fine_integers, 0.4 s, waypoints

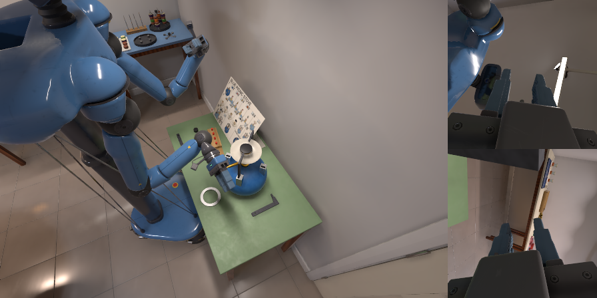R 332 -391 303, 9 -93 -36, 36 -31 88, 32. L 385 70 639, -43 -79 44, 86 -22 45, 33. Base. Camera 196 -726 1046, 21 56 -80, 91 -40 -4
33167,-39083,30342,18961,4159,-1531,3236,38469,6956,63924,11826,3288,-13661,3336,0,0,0

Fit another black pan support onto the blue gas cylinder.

32914,-42078,30714,20230,-1133,518,3236,38479,6934,63922,11825,3289,-13664,3336,-4,-5,2
